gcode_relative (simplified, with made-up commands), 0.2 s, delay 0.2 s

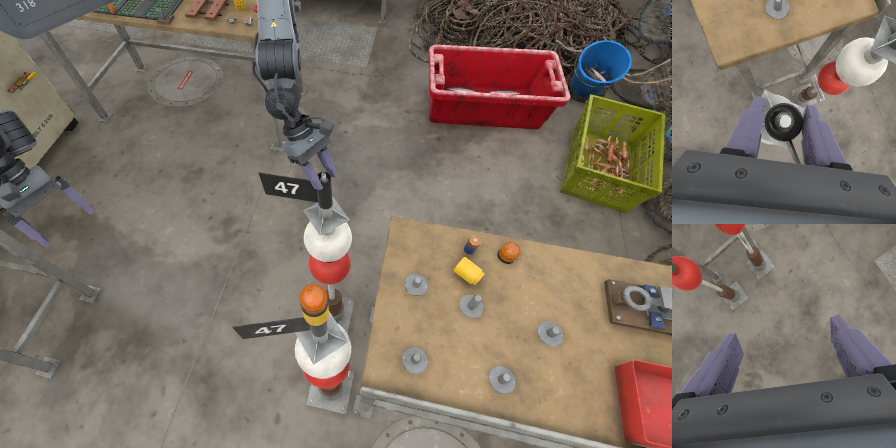R 410 -300 1110, 43 4 -90, 10 -100 0, 94. L 698 199 1072, 54 1 -84, 3 -100 0, 41. Base. Camera 1128 -173 1808, -37 35 -86, 71 71 -1

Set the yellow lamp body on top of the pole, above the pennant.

T2 G91 G1 X-0.5 Y0.1 Z1.0 A0.0 B0.0 C0.0 S70.8
